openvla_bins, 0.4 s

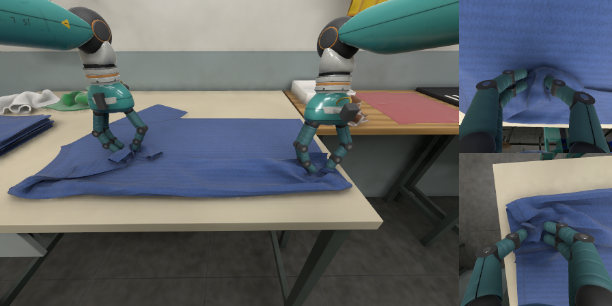R 195 24 402, 0 95 30, -100 0 -1, 26, tips 0 -22 145, 12 21 146, -12 21 146. L -254 -19 458, 1 86 51, 100 -2 1, 27, tips 0 23 145, 12 -21 146, -12 -21 147. Base. Head 0 35. Camera 1059, 0 -81 -58

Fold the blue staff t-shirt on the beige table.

129 128 129 131 128 128 81 128 124 128 128 132 128 128 133 128 128 127 129 128 128 128 81 128 132 128 128 124 128 128 123 128 128 128 128 128 128
